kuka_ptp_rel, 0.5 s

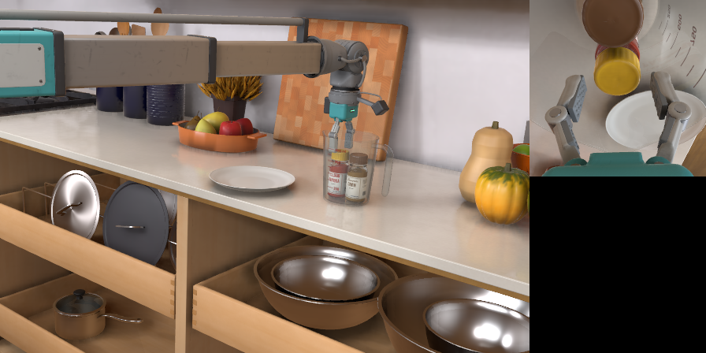R joints -76 252 235 0 -90 76, 287 939 116, 0 1 -100, 0 -100 -1, 51. Torso joints 726. Camera 1005 -261 417, -59 77 -26, 78 62 5

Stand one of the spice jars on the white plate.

SET_torso({t1 -15.5})
